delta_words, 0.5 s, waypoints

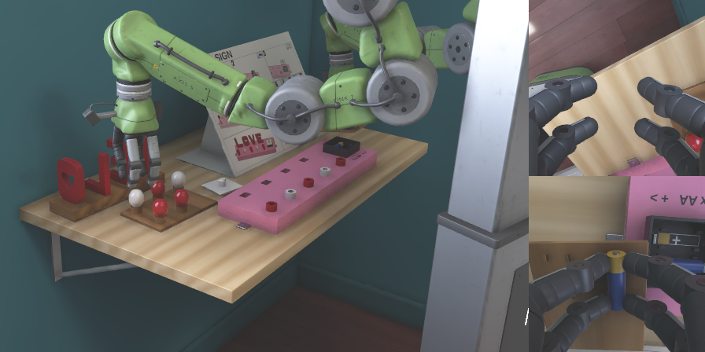R 235 641 1849, 15 98 -10, -46 -2 -89, 8, tips 18 -12 146, 18 12 146, -18 12 146, -18 -13 147. L -210 556 1266, 0 100 0, -46 0 89, 30, tips 18 23 147, 18 -23 147, -18 -23 147, -18 23 147. Base. Camera 732, 2 40 92, 100 -4 0

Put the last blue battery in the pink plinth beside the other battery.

R left 5 up 2 near 46 tipnear 14 ccw 55 tipleft 2 close 8t500508496i500487495m500487494r500515494 L right 0 open 1t500500500i500500500m500500500r500500500 B500500500
